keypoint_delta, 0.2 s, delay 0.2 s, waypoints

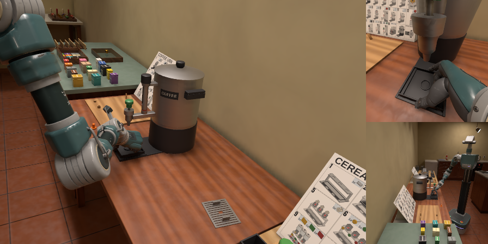R -156 629 983, -26 84 48, 86 -2 50, 66, tips 15 -7 124, 15 104 124, 6 45 63, -10 43 56, -22 42 51. Base. Camera 656, 5 45 89, 99 -12 0

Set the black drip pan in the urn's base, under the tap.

R499501501497501496505500501t500499500i500501499m500500500r500499500l500500500 B500500500
